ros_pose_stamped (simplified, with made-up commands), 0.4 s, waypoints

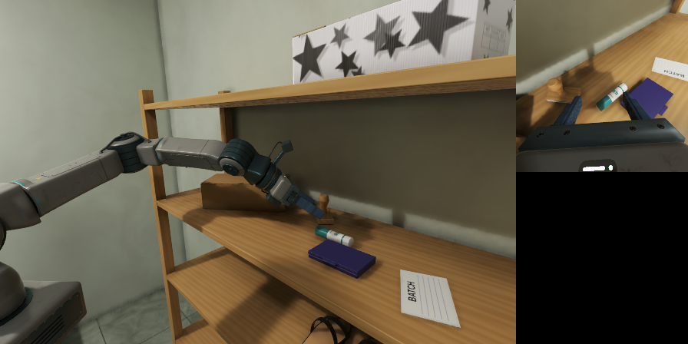R 301 -661 83, 12 -79 -60, -99 -15 0, 76. Camera -342 -581 321, 97 8 -22, 7 -100 -4
pose: {position: {x: 0.3013, y: -0.6608, z: 0.0827}, orientation: {x: 0.677, y: -0.584, z: 0.339, w: 0.293}}
gripper: {position: 0.0765}

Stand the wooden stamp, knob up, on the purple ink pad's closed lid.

pose: {position: {x: 0.3939, y: -0.6463, z: 0.1077}, orientation: {x: 0.764, y: -0.473, z: 0.372, w: 0.232}}
